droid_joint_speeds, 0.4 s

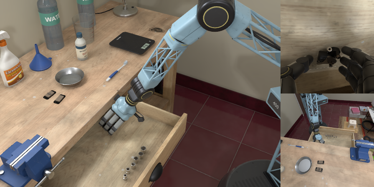R joints 20 54 -7 100 -40 -7 -26, 802 -346 754, 48 -22 -85, 66 73 18, 70, tips 0 -49 176, 30 45 178, 0 44 178, -30 44 178. Torso joints 478. Camera 935 712 1823, -19 -74 -64, -97 25 0

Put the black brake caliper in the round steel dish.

[0.00, 0.00, 0.00, 0.00, 0.00, 0.00, 0.00, 0.73, 0.000, 0.027, 0.000, 0.000, -0.002, 0.000, 0.000, -0.018, 0.000, 0.000, -0.018, 0.000, 0.000]
